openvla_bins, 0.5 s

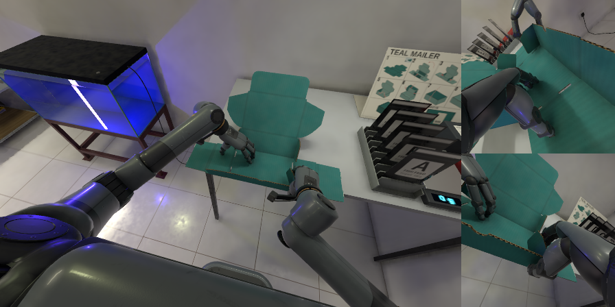R 210 103 598, 2 37 93, 41 -85 33, 46, tips 17 17 123, 26 79 125, 6 81 124, -16 82 121. L 23 9 715, 4 56 83, -96 -21 19, 96, tips 17 11 122, 29 -106 123, 6 -107 124, -18 -107 121. Base. Camera 1368, 0 -61 -79

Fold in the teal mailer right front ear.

116 124 129 112 132 123 59 129 148 125 127 118 126 128 123 127 129 124 128 128 128 128 128 128 128 227 128 128 128 128 128 128 128 128 128 128 128 128 128 128 128
